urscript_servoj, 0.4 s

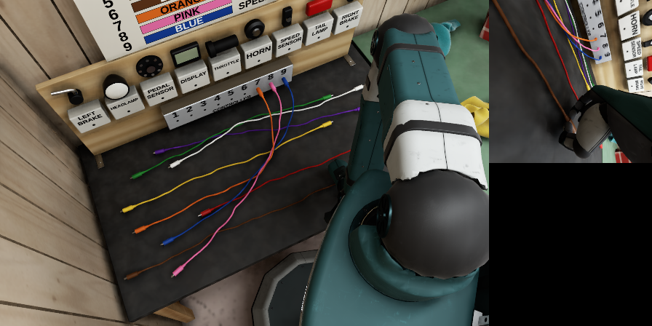R joints 77 97 115 -76 -40, 123 -309 4, -32 -32 -89, 70 -72 0, 1, tips 18 33 107, 19 55 108, 7 43 67. Torso joints 935. Base. Camera 188 181 990, 21 -39 -90, -92 -39 -4
servoj([1.3385, 1.6976, 1.9989, -1.3328, -0.7017])
rq_move(252)
set_thumb([0.018, 0.033, 0.107])
set_index([0.019, 0.055, 0.108])
set_middle([0.007, 0.043, 0.067])
set_torso([0.935])
set_base([0.000, 0.000, 0.0000])

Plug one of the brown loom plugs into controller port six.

servoj([1.3397, 1.6412, 2.0650, -1.3439, -0.7026])
rq_move(254)
set_thumb([0.019, 0.040, 0.102])
set_index([0.021, 0.046, 0.102])
set_middle([0.007, 0.045, 0.063])
set_base([0.000, 0.000, -0.0001])
